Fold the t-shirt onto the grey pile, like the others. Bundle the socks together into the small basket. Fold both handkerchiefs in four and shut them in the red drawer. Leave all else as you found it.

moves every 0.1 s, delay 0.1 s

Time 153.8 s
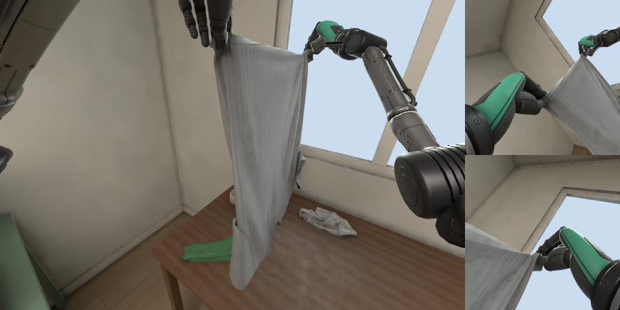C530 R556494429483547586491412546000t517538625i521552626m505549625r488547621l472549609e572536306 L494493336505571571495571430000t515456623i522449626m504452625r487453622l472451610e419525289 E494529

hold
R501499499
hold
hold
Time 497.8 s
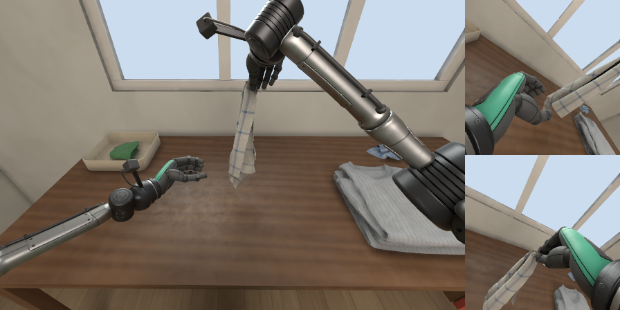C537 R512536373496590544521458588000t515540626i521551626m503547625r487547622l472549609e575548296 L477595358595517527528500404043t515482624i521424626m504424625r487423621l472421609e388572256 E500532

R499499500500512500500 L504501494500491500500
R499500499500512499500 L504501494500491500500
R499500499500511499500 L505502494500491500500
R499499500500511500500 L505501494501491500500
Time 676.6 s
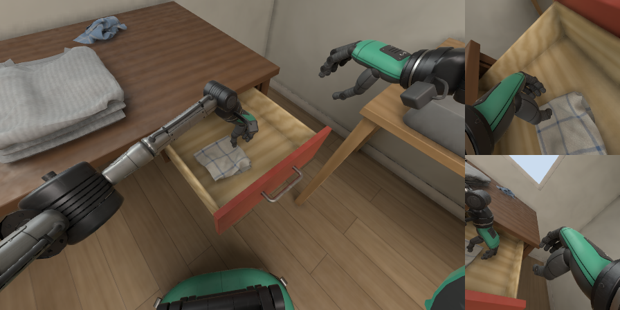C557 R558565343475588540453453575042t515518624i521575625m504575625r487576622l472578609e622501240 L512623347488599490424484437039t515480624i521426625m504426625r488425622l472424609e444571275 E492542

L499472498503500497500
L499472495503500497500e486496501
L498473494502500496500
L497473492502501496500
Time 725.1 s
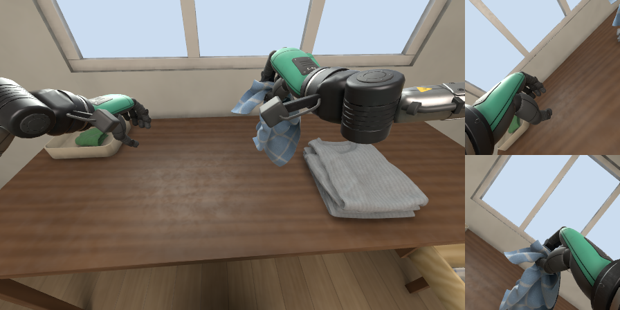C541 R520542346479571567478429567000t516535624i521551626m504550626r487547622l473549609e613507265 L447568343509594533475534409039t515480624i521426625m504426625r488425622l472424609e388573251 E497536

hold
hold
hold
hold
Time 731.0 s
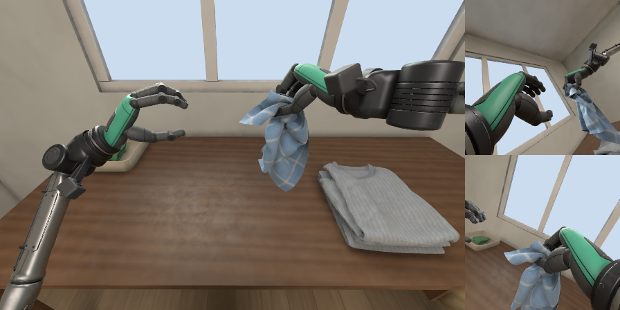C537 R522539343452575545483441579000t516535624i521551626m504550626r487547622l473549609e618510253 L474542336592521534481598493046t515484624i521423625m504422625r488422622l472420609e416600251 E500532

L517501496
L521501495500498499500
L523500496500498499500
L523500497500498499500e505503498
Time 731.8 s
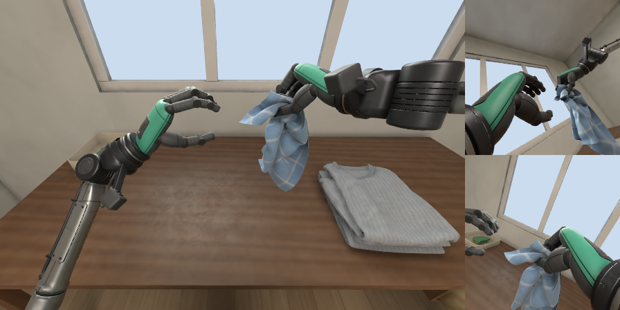C537 R522539343452575545483441579000t516535624i521551626m504550626r487547622l473549609e618510253 L490543333590518539484598493046t515484624i521423625m504422625r488422622l472420609e422603249 E500532

L523500501500498500500
L522501502
L522501503500499500500
L521501505
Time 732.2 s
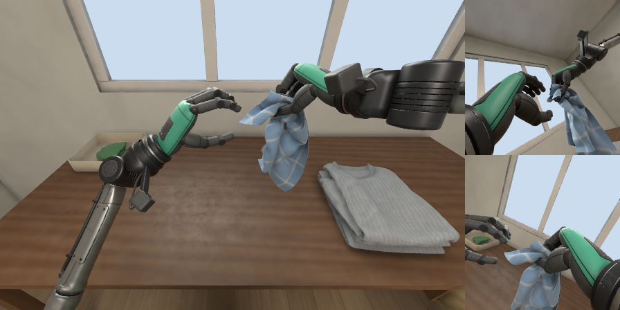C537 R522539343452575545483441579000t516535624i521551626m504550626r487547622l473549609e618510253 L500543334590518541484598492046t515484624i521423625m504422625r488422622l472420609e426604251 E500532

L517500505500499500500
L512500504
L506500502
L502500500
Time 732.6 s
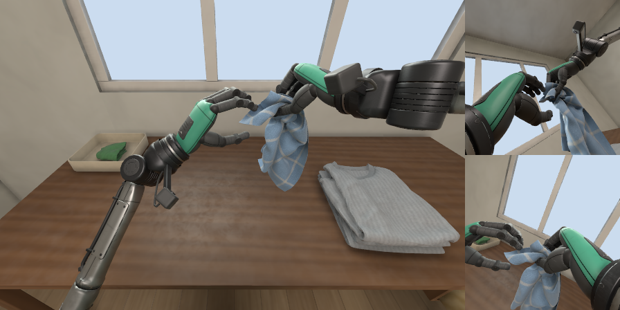C537 R522539343452575545483441579000t516535624i521551626m504550626r487547622l473549609e618510252 L508543336589518541484598492046t515484624i521423625m504422625r488422622l472420609e430604254 E500532

hold
hold
Lt500496500i500503500m500503500r500503500l500504500
Lt500494500i500505500m500505500r500505500l500506500
Li500505500r500505500l500507500
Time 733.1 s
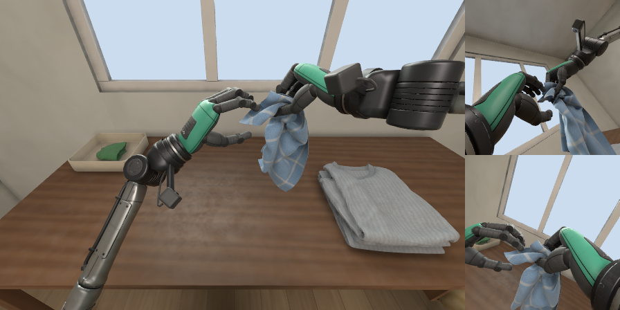C537 R522539343452575545483441579000t516535624i521551626m504550626r487547622l473549609e618510253 L508543336589518542484598492043t515482624i521424625m504424625r488423622l472422609e430604254 E500532

Lt500496500i500505500m500505500r500505500l500506500
Lt500497500i500505500m500505500r500505500l500506500
Lt500497500i500505500m500505500r500506500l500505500
Lt500497500i500505500m500505500r500506500l500505500
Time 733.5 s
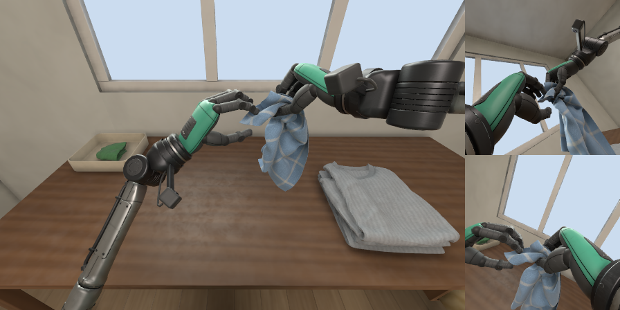C537 R522539343452575545483441579000t516535624i521551626m504550626r487547622l473549609e618510253 L508543336589518542484598492031t515477624i521431625m504430625r488430622l472430609e430604254 E500532

Lt500497500i500505500m500505500r500506500l500505500
Lt500496500i500505500m500505500r500506500l500505500
Lt500496500i500505500m500505500r500506500l500504500
Lt500496500i500505500m500505500r500506500l500504500
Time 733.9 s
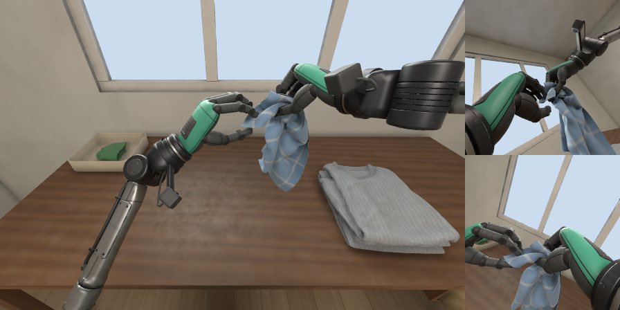C537 R522539343452575545483441579000t516535624i521551626m504550626r487547622l473549609e618510253 L508543336589518542484598492021t515473624i521437625m504436625r488437622l472436609e430604254 E500532

Lt500496500i500505500m500505500r500506500l500504500
Lt500496500i500506500m500505500r500506500l500504500
Lt500496500i500506500m500505500r500506500l500504500
Lt500496500i500506500m500505500r500506500l500504500
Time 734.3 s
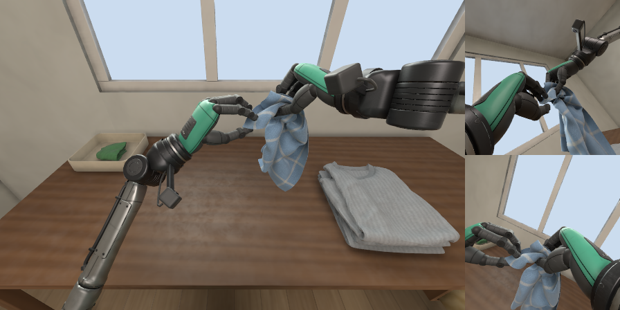C537 R522539343452575545483441579000t516535624i521551626m504550626r487547622l473549609e618510253 L508543336589518542484598492010t515468624i521443626m504443625r488445622l472441609e430604254 E500532

Lt500495500i500506500m500505500r500506500l501504500
Lt499495500i500506499m500505500r500506499l501505500
Lt499495500i500506499m500505500l500505500
Lt500495500m500505500l500504500
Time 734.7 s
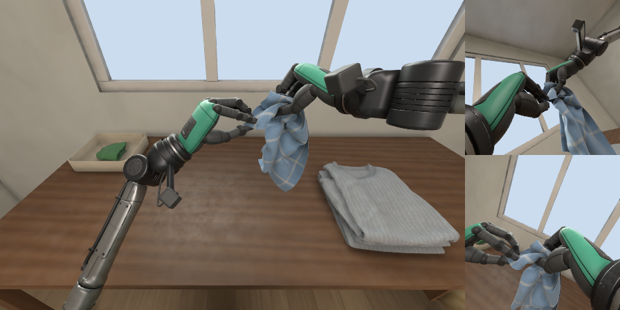C537 R522539343452575545483441579000t516535624i521551626m504550626r487547622l473549609e618510253 L508543336589518542484598492000t515463625i521450626m504449626r487452622l473447609e430604254 E500532

Lt500494500m500504500l500504500
Lt500495499m500502499
Lt501488496i499506498m500504498
Lt502482494i499509496m500505497
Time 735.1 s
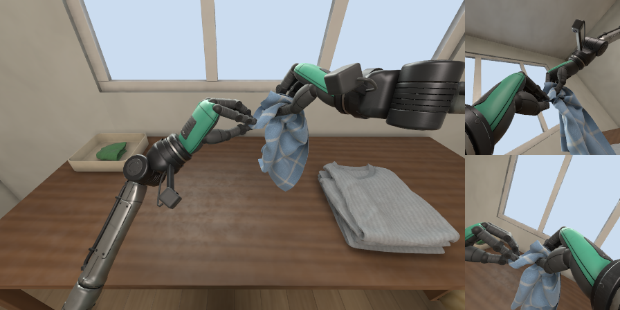C537 R522539343452575545483441579000t516535624i521551626m504550626r487547622l473549609e618510253 L508543336589518542484598492000t515463626i521451625m504451626r487453621l472451609e430604254 E500532

Lt502481493i499510496m501506497
hold
hold
hold
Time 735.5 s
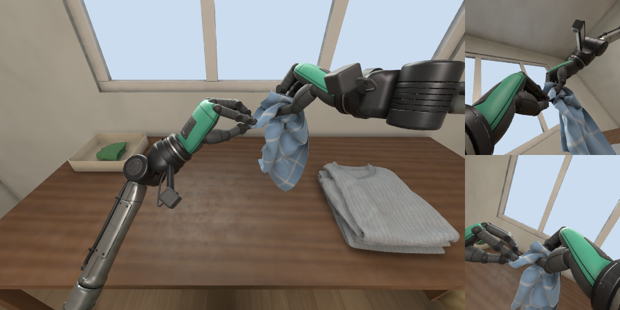C537 R522539343452575545483441579000t516535624i521551626m504550626r487547622l473549609e618510253 L508543336589518542484598492000t514461625i522451625m504452626r487453621l472452609e430604254 E500532

hold
hold
hold
hold
hold
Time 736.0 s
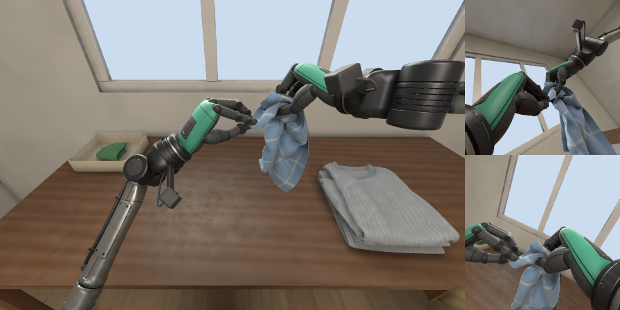C537 R522539343452575545483441579000t516535624i521551626m504550626r487547622l473549609e618510253 L508543336589518542484598492000t514461625i522451625m505452626r487453621l472452609e430604254 E500532

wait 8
R501499500t501515495i500491497m501497498r500503500l499503500
R502499500500500499500t500500499i501506501m500511501r500512501l497512502
R504498500t499484500i500523501m500521500r498527501l498525502
R505498500499501499500t499478500i499527500m500524500r500526501l500526500
R505498500498501499500t499479500i499522498m500515499r501516499l501517499
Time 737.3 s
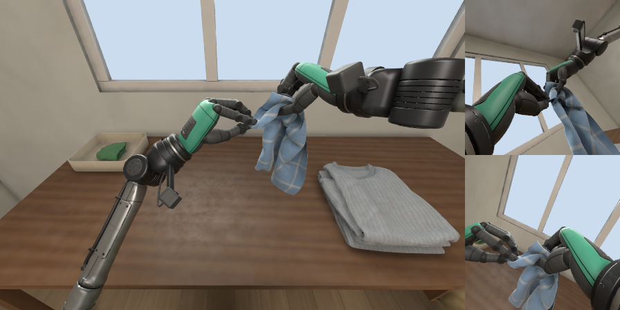C537 R523539343452575545482441579011t516533624i521557627m504560626r487560623l470561611e619510252 L508543336589518542484598492000t514461625i522451625m505452626r487453621l472452609e430604254 E500532

R504497500t500490500i500512498m500512499r502510498l501511498
R504497500499500499500l501506499
R505498500
R505498499499501499500
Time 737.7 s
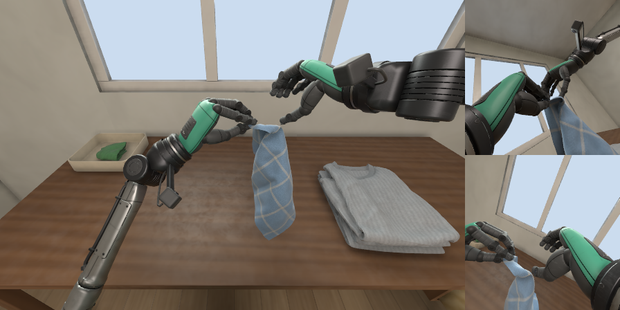C537 R525538344453577544482443580051t515513624i521580626m504579625r488579621l472581610e619509250 L508543336589518542484598492000t514461625i522451625m505452626r487453621l472452609e430604254 E500532

R505498500499501499500
R504498500499500499500
R504497500499500499500
R504498500
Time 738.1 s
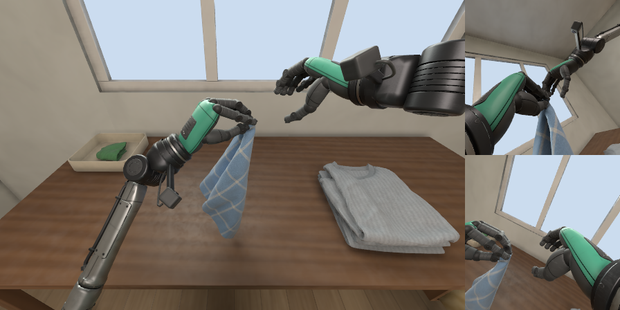C537 R527537344455578543482444581052t515513624i521581625m504581625r488581621l472582610e619508248 L508543336589518542484598492000t514461625i522451625m505452626r487453621l472452609e430604254 E500532

R503498500499500499500
hold
hold
hold
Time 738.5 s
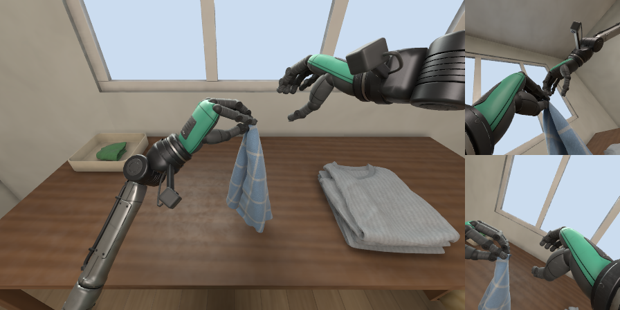C537 R528536343456579542482446582052t515513624i521581625m504581625r488581621l472582610e619506247 L508543336589518542484598492000t514461625i522451625m505452626r487453621l472452609e430604254 E500532

hold
hold
hold
hold
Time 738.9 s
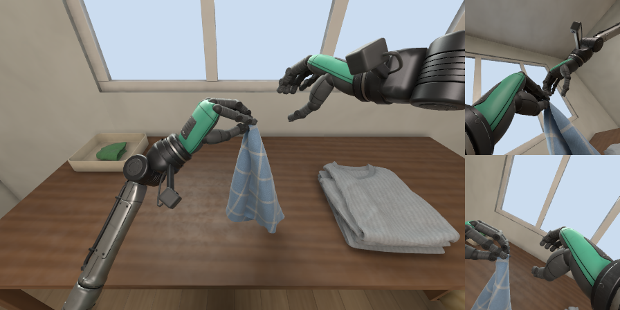C537 R529536344456579542482446582052t515513624i521581625m504581625r488581621l472582610e619506247 L508543336589518542484598492000t514461625i522451625m505452626r487453621l472452609e430604254 E500532

hold
R503497499500501500500 L497497501499497502500
R507494499 L494494501498495504500e479492504
R511490499499501500500 L491492501497493505500e468487506
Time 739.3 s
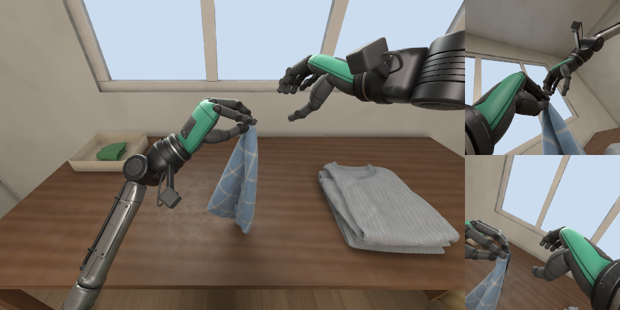C537 R529536343456579543482446582052t515513624i521581625m504581625r488581621l472582610e619506247 L508543336588519543483598491000t514461625i522451625m505452626r487453621l472452609e429603254 E500532

R514488500498501499500 L489490500496492506500e462482508
R515488500497501499500 L488488500496491507500e465481508
R515490500498501500500 L489488501496490508500
R514492500498502500500 L490491502496490508500
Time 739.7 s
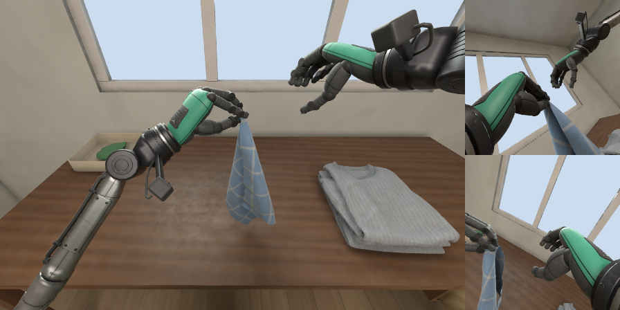C537 R535531343457580541483448584052t515513624i521581625m504581625r488581621l472582610e620505242 L503539337581529551476596483000t515461625i522451625m505452626r487453621l472452609e414596257 E500532

R513495500498502499500 L490493502495490507500
R510497500498501500500 L491494503495490506500
R508499500 L491495503494489505500
R508499500 L491496503494489504500
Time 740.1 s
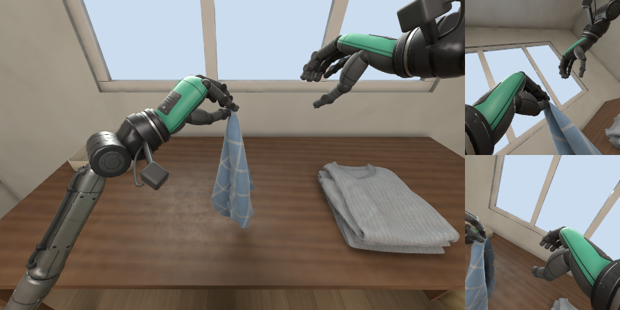C537 R540529343458581540485450585052t515513624i521581625m504581625r488581621l472582610e621506240 L499537338569541560469591473000t515460624i522451625m505452626r487453621l472452609e416596259 E500532

R509500500499500501500 L491496503494489504500
R508500500 L492497503494489504500
R507500500499500501500 L492497503493488504500
R507500500499500501500 L493497503493488504500
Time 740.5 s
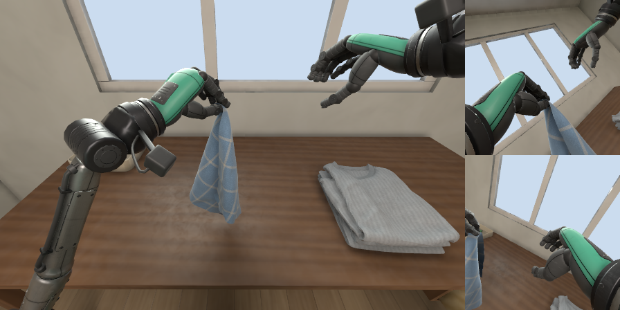C537 R543529343457581539485451586052t515513624i521581625m504581625r488581621l472582610e622509238 L494536340556551566469586459000t515460624i522451625m505452626r487453621l472452609e423598261 E500532

R507500500 L493496503494489504500
R507501500500500501500 L493497503494489504500
R506501500499500502500 L493497503494489503500
R506501500 L493497504494489503500
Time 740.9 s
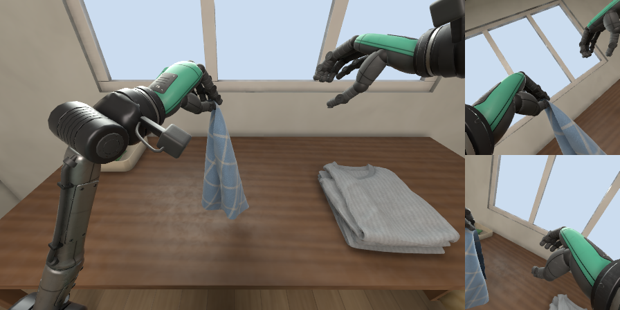C537 R546529343456581539486451586052t515513624i521581625m504581625r488581621l472582610e624512237 L490535342541560569473580446000t515460624i523451625m505452626r487453621l472452609e428596267 E500532

R505501500499500501500 L494497504494489504500
R504502500 L494497504493489504500
R504502500499499501500 L494498505493489504500e501484519
R503503500 L495498505494489504500e494480519
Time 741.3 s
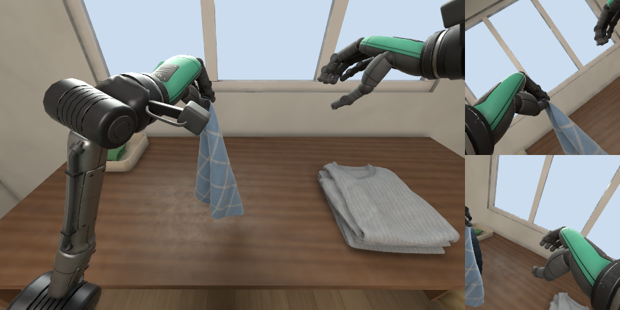C537 R549530344454581537487452587052t515513624i521581625m504581625r488581621l472582610e625515237 L487534343527568568479573435000t515460624i523451625m505452626r487453621l472452609e432592273 E500532

R502503500500500501500 L495498505494489504500e497481517
R501502500500500501500 L496498504495491503500
R500501500499500501500 L498499502496494502500
R500501500 L499500501
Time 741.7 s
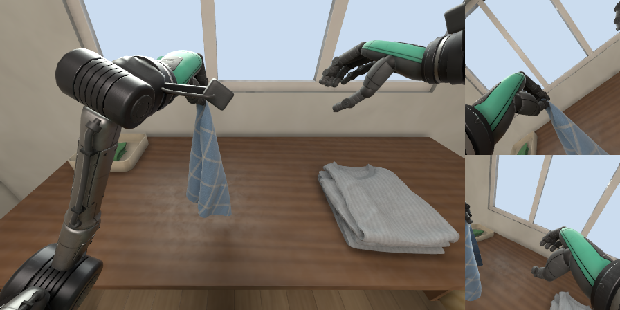C537 R550531344453580537487453587052t515513624i521581625m504581625r488581621l472582610e625517237 L485534345513575565486566426000t515460624i523451625m505452626r487453621l472452609e431585280 E500532

hold
L499500500500500501500
hold
hold
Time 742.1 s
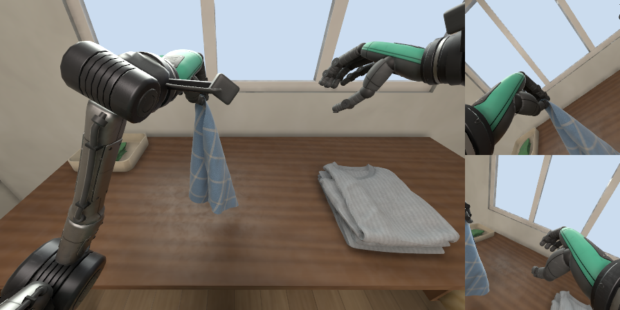C537 R550532344452580536487453588052t515513624i521581625m504581625r488581621l472582610e625517237 L484534346510577563487564425000t515460624i523451625m505452626r487453621l472452609e432584281 E500532

hold
hold
hold
hold
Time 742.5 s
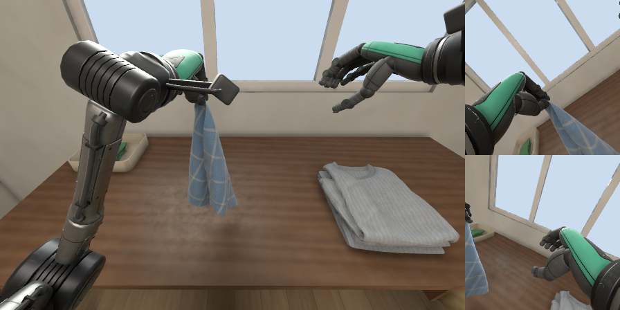C537 R550532344452580536487453588052t515513624i521581625m504581625r488581621l472582610e625517237 L484534346510577563487564425000t515460624i523451625m505452626r487453621l472452609e432584281 E500532

hold
hold
hold
hold
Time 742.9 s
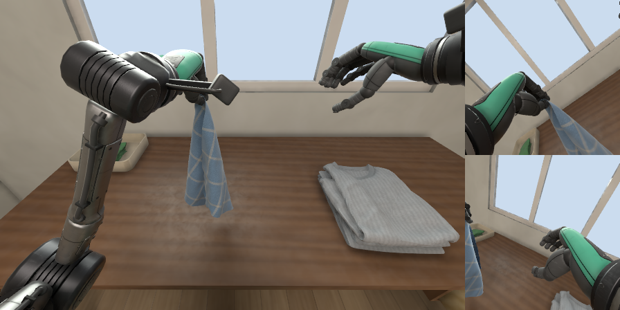C537 R550532344452580536487453587052t515513624i521581625m504581625r488581621l472582610e625517237 L484534346510577563487564425000t515460624i523451625m505452626r487453621l472452609e432584281 E500532

hold
hold
hold
hold
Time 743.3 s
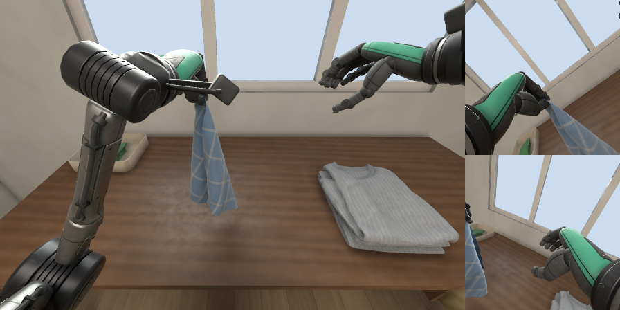C537 R550532344452580536487453587052t515513624i521581625m504581625r488581621l472582610e625517237 L484534346510577563487564425000t515460624i523451625m505452626r487453621l472452609e432584281 E500532

hold
hold
hold
hold
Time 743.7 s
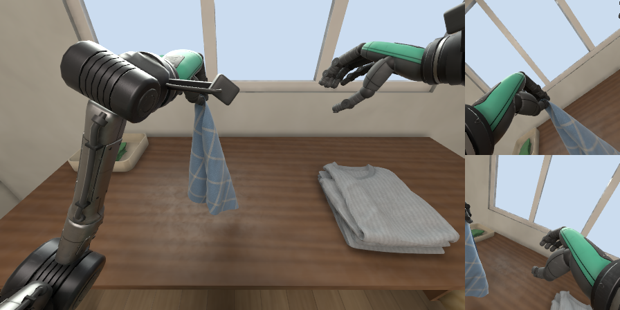C537 R550532344452580536487453587052t515513624i521581625m504581625r488581621l472582610e625517237 L484534346510577563487564425000t515460624i523451625m505452626r487453621l472452609e432584281 E500532

hold
hold
hold
hold
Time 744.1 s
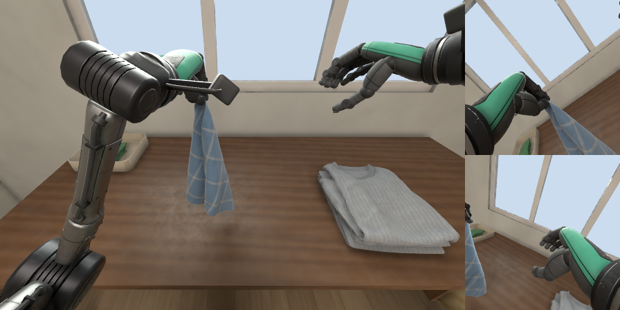C537 R550532344452580536487453587052t515513624i521581625m504581625r488581621l472582610e625517237 L484534346510577563487564425000t515460624i523451625m505452626r487453621l472452609e432584281 E500532

hold
hold
hold
hold
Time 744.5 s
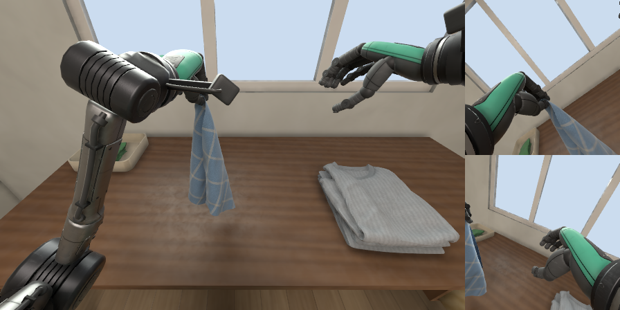C537 R550532344452580536487453587052t515513624i521581625m504581625r488581621l472582610e625517237 L484534346510577563487564425000t515460624i523451625m505452626r487453621l472452609e432584281 E500532

hold
hold
hold
hold
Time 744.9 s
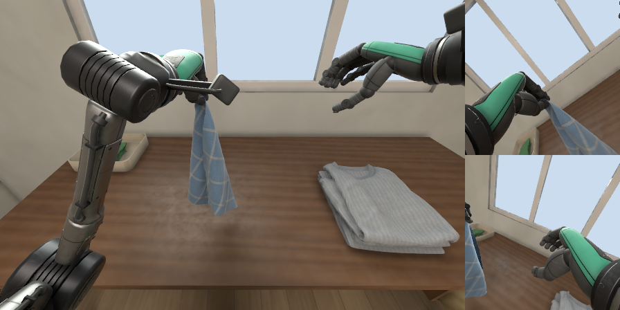C537 R550532344452580536487453587052t515513624i521581625m504581625r488581621l472582610e625517237 L484534346510577563487564425000t515460624i523451625m505452626r487453621l472452609e432584281 E500532

hold
hold
hold
hold
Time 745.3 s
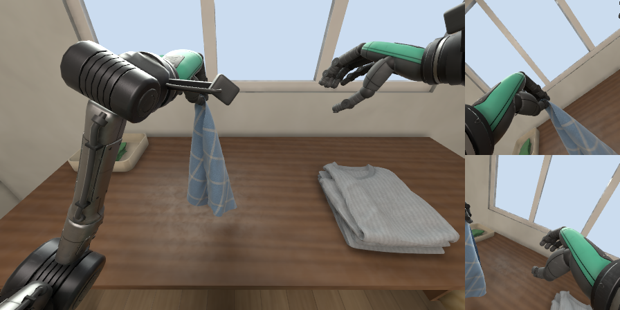C537 R550532344452580536487453587052t515513624i521581625m504581625r488581621l472582610e625517237 L484534346510577563487564425000t515460624i523451625m505452626r487453621l472452609e432584281 E500532

hold
hold
hold
hold
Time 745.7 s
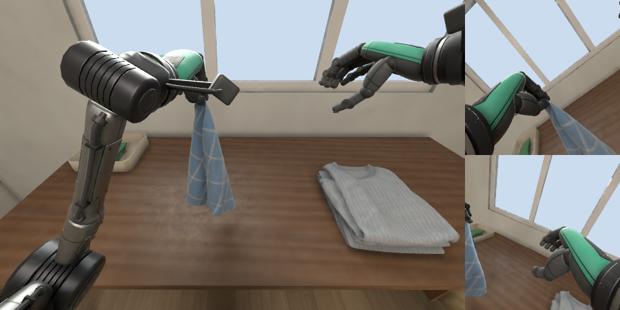C537 R550532344452580536487453587052t515513624i521581625m504581625r488581621l472582610e625517237 L484534346510577563487564425000t515460624i523451625m505452626r487453621l472452609e432584281 E500532

hold
hold
hold
hold
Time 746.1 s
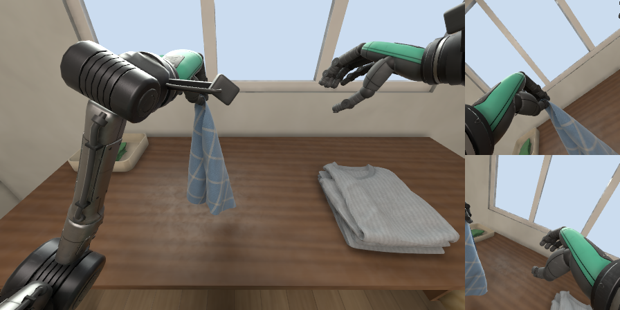C537 R550532344452580536487453587052t515513624i521581625m504581625r488581621l472582610e625517237 L484534346510577563487564425000t515460624i523451625m505452626r487453621l472452609e432584281 E500532

hold
hold
hold
hold
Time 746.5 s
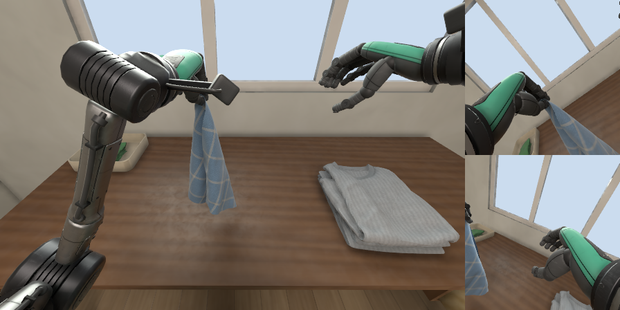C537 R550532344452580536487453587052t515513624i521581625m504581625r488581621l472582610e625517237 L484534346510577563487564425000t515460624i523451625m505452626r487453621l472452609e432584281 E500532

hold
hold
hold
hold
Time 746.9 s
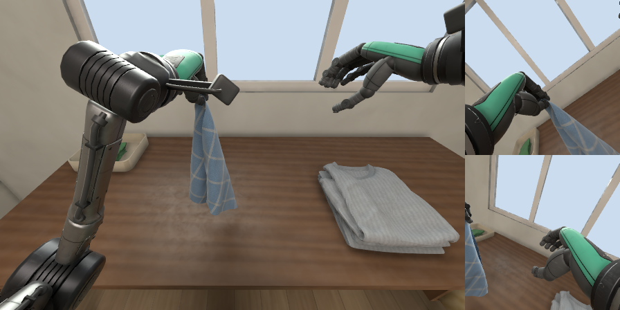C537 R550532344452580536487453587052t515513624i521581625m504581625r488581621l472582610e625517237 L484534346510577563487564425000t515460624i523451625m505452626r487453621l472452609e432584281 E500532

hold
hold
hold
hold
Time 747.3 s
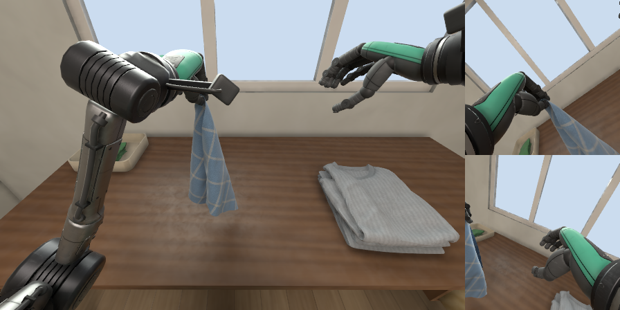C537 R550532344452580536487453587052t515513624i521581625m504581625r488581621l472582610e625517237 L484534346510577563487564425000t515460624i523451625m505452626r487453621l472452609e432584281 E500532

hold
hold
hold
R500500500
R503501501500501501500
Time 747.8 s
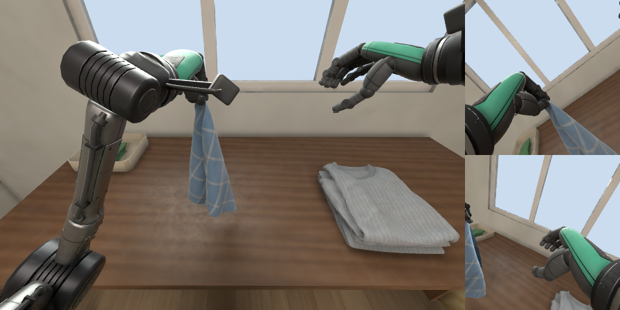C537 R550532344452580536487453587052t515513624i521581625m504581625r488581621l472582610e625517237 L484534346510577563487564425000t515460624i523451625m505452626r487453621l472452609e432584281 E500532

R509504502499502503500
R517507503498503505500
R523512504496503507500
R527517505495504509500
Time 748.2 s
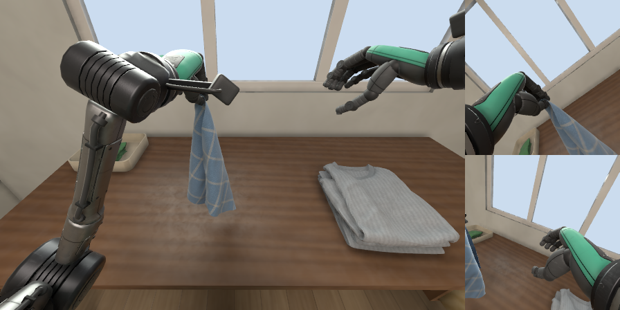C537 R553533345450579536492454588052t515513624i521581625m504581625r488581621l472582610e627521236 L484534346510577563487564425000t515460624i523451625m505452626r487453621l472452609e432584281 E500532

R529523505493505511500
R528530505492504514500
R524536504492503515500e500550495
R517542502491501516500e496555497
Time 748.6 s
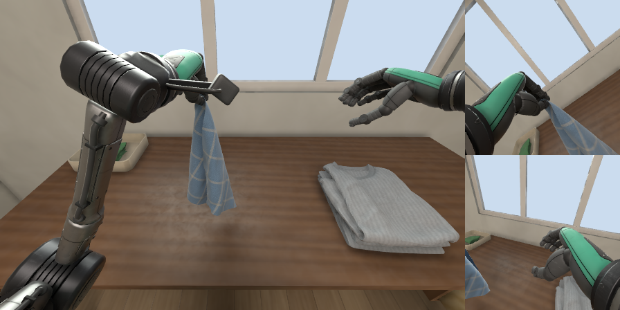C537 R565543347439573532504463593052t515513624i521581625m504581625r488581621l472582610e629537234 L484534346510577563487564425000t515460624i523451625m505452626r487453621l472452609e432584281 E500532

R508546502490499518500e491555500
R501551502490499518500e486555500 L500499500
R491551501491498518500e481555501
R482551500492497518500e476552503
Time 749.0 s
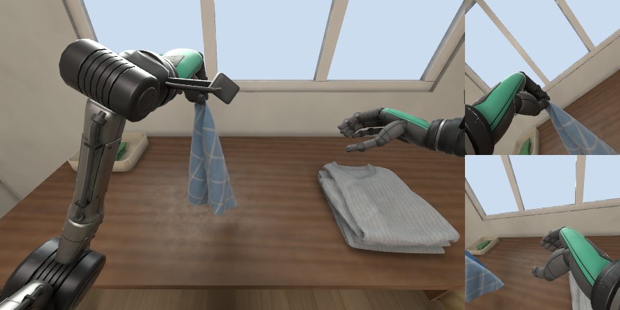C537 R568562347422558523512478597052t515513624i521581625m504581625r488581621l472582610e625561233 L484534346510577563487564425000t515460624i523451625m505452626r487453621l472452609e432583281 E500532

R473546500493495518500e473548504
R466540499494494516500e471543505
R462535497494494515500e470537505
R463527497495494513500e471531505
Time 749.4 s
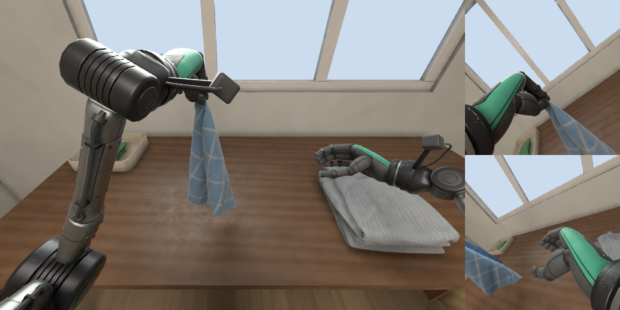C537 R557581346408538511509492599052t515513624i521581625m504581625r488581621l472582610e613582235 L484534346510577563487564425000t515460624i523451625m505452626r487453621l472452609e432583281 E500532

R465521496497494511500
R469515496498495509500
R476510497498497507500
R485506498499498504500
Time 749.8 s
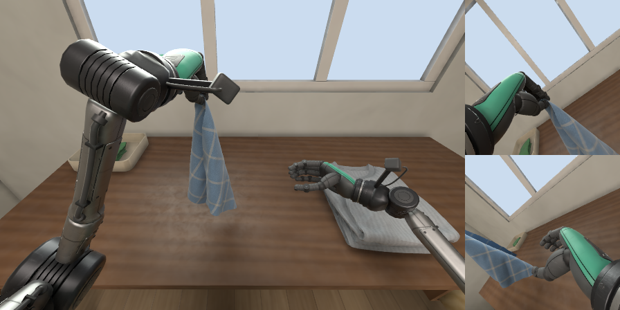C537 R542590344402521501501499600052t515513624i521581625m504581625r488581621l472582610e602593237 L484534346510577563487564425000t515460624i523451625m505452626r487453621l472452609e432583281 E500532

R493503499499499502500
hold
hold
hold
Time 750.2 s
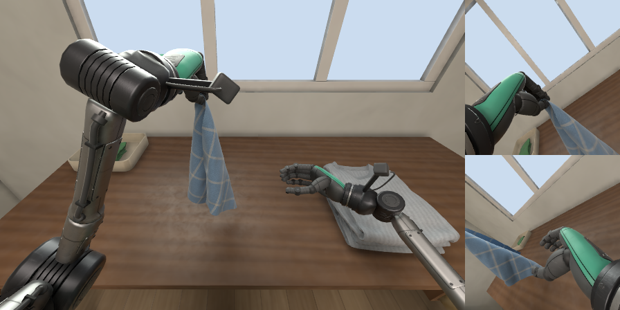C537 R537592344401517499499500600052t515513624i521581625m504581625r488581621l472582610e600595238 L484534346510577563487564425000t515460624i523451625m505452626r487453621l472452609e432583281 E500532

hold
hold
hold
hold
L500499500500502500500
